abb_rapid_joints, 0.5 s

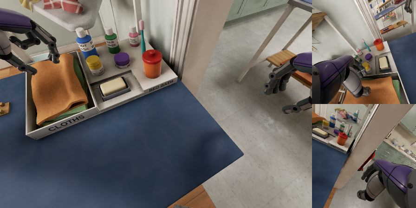R joints 113 87 -61 144 80 -71 39, 405 -228 122, 0 0 -100, 94 35 0, 34, tips 15 22 124, 21 71 126, 4 71 125, -12 72 122. L joints -3 82 61 130 95 -73 8, 417 310 145, 1 -1 -100, -89 46 -2, 36, tips 15 -22 124, 24 -72 126, 7 -72 125, -10 -40 66. Torso joints 267. Base. Head 8 56. Camera 197 10 356, 55 8 -83, 14 -99 0
T_ROB_R: MoveAbsJ [113.3,87.0,-60.6,143.7,80.4,-70.5,39.1], vmax, fine, tool0;
T_ROB_R: g_MoveTo 33.8;
T_ROB_R: Set_thumb [14.9,22.3,124.4];
T_ROB_R: Set_index [20.9,70.9,125.6];
T_ROB_R: Set_middle [3.9,71.4,125.5];
T_ROB_R: Set_ring [-12.2,71.7,121.7];
T_ROB_L: MoveAbsJ [-3.0,82.2,61.2,129.6,94.9,-72.9,7.6], vmax, fine, tool0;
T_ROB_L: g_MoveTo 35.5;
T_ROB_L: Set_thumb [15.0,-21.7,124.2];
T_ROB_L: Set_index [24.2,-72.3,125.6];
T_ROB_L: Set_middle [6.6,-72.1,125.1];
T_ROB_L: Set_ring [-9.9,-40.2,65.9];
Set_torso [266.8];
Set_base [0.0,0.0,0.0];
Set_head [7.9,56.0];

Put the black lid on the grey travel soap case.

T_ROB_R: MoveAbsJ [113.3,87.0,-60.6,143.7,80.4,-70.6,39.2], vmax, fine, tool0;
T_ROB_R: Set_thumb [14.8,21.6,124.5];
T_ROB_R: Set_index [20.9,70.8,125.7];
T_ROB_R: Set_middle [3.9,71.6,125.6];
T_ROB_R: Set_ring [-12.4,71.2,121.9];
T_ROB_L: MoveAbsJ [-3.2,64.7,71.3,125.8,89.8,-87.5,0.2], vmax, fine, tool0;
T_ROB_L: g_MoveTo 35.4;
T_ROB_L: Set_thumb [15.1,-21.7,124.2];
T_ROB_L: Set_index [24.2,-72.2,125.5];
T_ROB_L: Set_middle [6.5,-72.4,124.3];
T_ROB_L: Set_ring [-9.9,-40.2,66.0];
Set_head [7.9,55.9];
